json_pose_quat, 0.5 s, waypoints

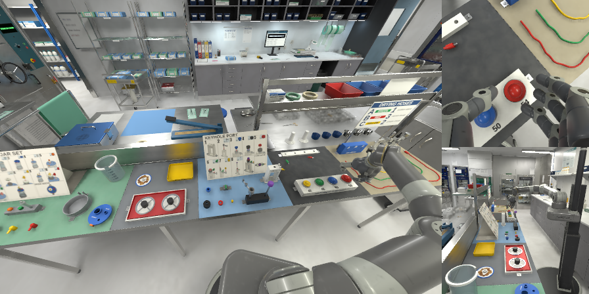R 721 -487 117, 38 -15 -91, -36 -93 0, 66, tips 0 -45 176, 30 45 178, 0 44 179, -30 22 174. Base. Camera 21 174 838, 71 15 -68, 21 -98 0
{"arm": {"position": [0.721, -0.487, 0.117], "rotation": [0.039, 0.961, -0.180, 0.205], "gripper": 0.066, "thumb": [0.000, -0.045, 0.176], "index": [0.030, 0.045, 0.178], "middle": [0.000, 0.044, 0.179], "ring": [-0.030, 0.022, 0.174]}, "base": [0.000, 0.000, 0.000]}

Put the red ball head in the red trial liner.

{"arm": {"position": [0.721, -0.487, 0.212], "rotation": [0.039, 0.961, -0.180, 0.204], "gripper": 0.120, "thumb": [0.000, -0.073, 0.176], "index": [0.030, 0.070, 0.178], "middle": [0.000, 0.071, 0.179], "ring": [-0.030, 0.071, 0.178]}}
